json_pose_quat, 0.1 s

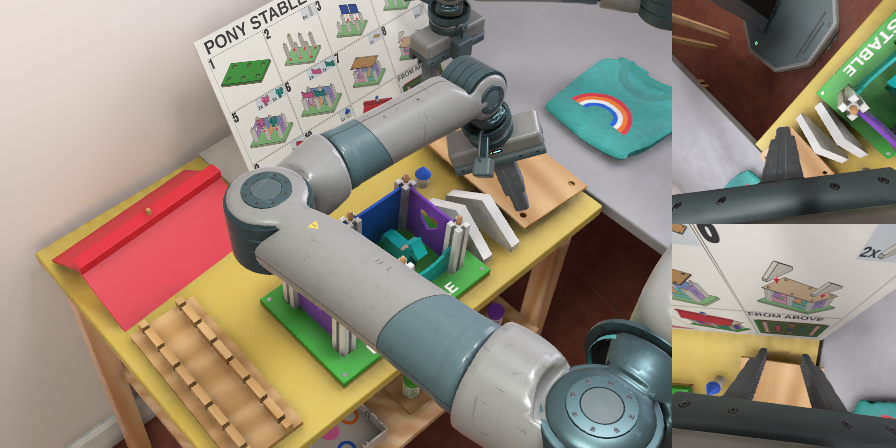R 695 -314 774, -6 1 -100, -13 -99 0, 56. L 421 -166 853, -24 -30 -92, 65 65 -39, 0. Base. Camera -26 666 1908, 45 -44 -78, -70 -71 0
{"right": {"position": [0.695, -0.314, 0.774], "rotation": [0.002, -0.997, 0.065, 0.030], "gripper": 0.056}, "left": {"position": [0.421, -0.166, 0.853], "rotation": [0.056, -0.372, -0.907, 0.191], "gripper": 0.000}, "base": [0.000, 0.000, 0.000]}

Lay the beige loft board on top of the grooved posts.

{"right": {"position": [0.694, -0.314, 0.774]}, "left": {"position": [0.411, -0.201, 0.833], "rotation": [0.046, -0.272, -0.929, 0.246]}}
